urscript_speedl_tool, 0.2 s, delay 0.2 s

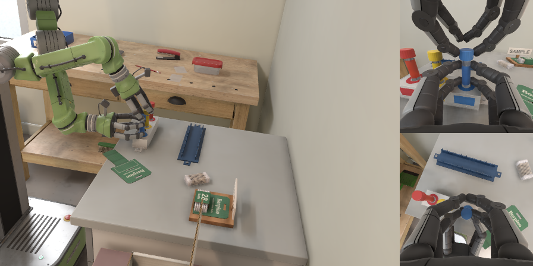R -121 553 1067, 53 84 11, 21 0 -98, 0, tips 19 -7 146, 18 6 145, -18 18 146, -18 -18 146. L -135 610 1063, 100 0 2, 2 0 -100, 11, tips 19 13 146, 18 -14 146, -18 -14 146, -18 13 146. Base. Camera 679, 6 50 87, 99 -11 0

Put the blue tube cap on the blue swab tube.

speedl(in_tool([-0.009, 0.001, 0.006, -0.02, 0.00, 0.03]), a=5) # right
rq_move(200) # right
set_thumb([0.000, -0.065, 0.005]) # right
set_index([0.000, 0.068, 0.004]) # right
set_middle([0.000, 0.041, 0.005]) # right
set_ring([0.000, -0.044, 0.005]) # right
speedl(in_tool([0.000, 0.000, 0.000, 0.00, 0.00, 0.00]), a=5) # left
rq_move(255) # left
set_thumb([0.000, 0.000, 0.000]) # left
set_index([0.000, 0.000, 0.000]) # left
set_middle([0.000, 0.000, 0.000]) # left
set_ring([0.000, 0.000, 0.000]) # left
set_base([0.000, 0.000, 0.00])
